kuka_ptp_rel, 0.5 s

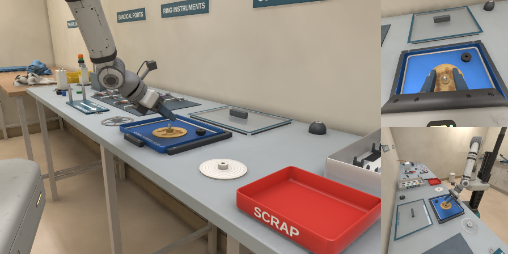R joints -58 41 110 -111 32 -36, 486 477 63, 73 23 -65, 30 -95 -1, 38. Torso joints 485. Camera 294 -400 294, 28 92 -29, 96 -29 -1

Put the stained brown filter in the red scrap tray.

PTP_REL {A1 0.09, A2 3.74, A3 -0.59, A4 -4.63, A5 1.24, A6 5.42}
